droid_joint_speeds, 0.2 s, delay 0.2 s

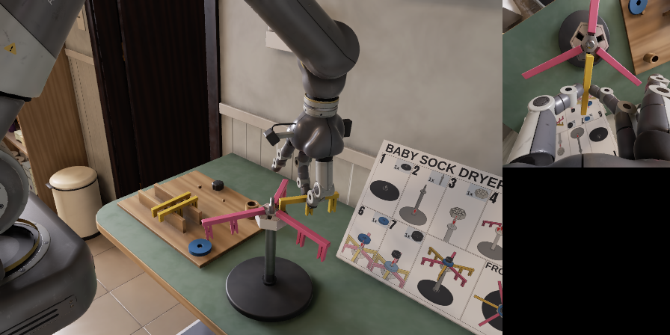R joints 5 28 -11 105 -3 55 -99, 584 -111 1073, 2 6 -100, 48 88 6, 6, tips 0 -16 176, 30 112 168, 0 13 178, -30 113 167. Torso joints 876. Base. Camera -2 -524 1497, 63 62 -46, 70 -71 1

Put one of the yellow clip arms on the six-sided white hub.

[0.01, 0.03, 0.01, 0.02, 0.03, -0.06, 0.00, 1.00, 0.000, 0.000, 0.000, 0.000, 0.000, 0.000, 0.000, 0.000, 0.000, 0.000, 0.000, 0.000, 0.000, 0.000, 0.000, 0.00]
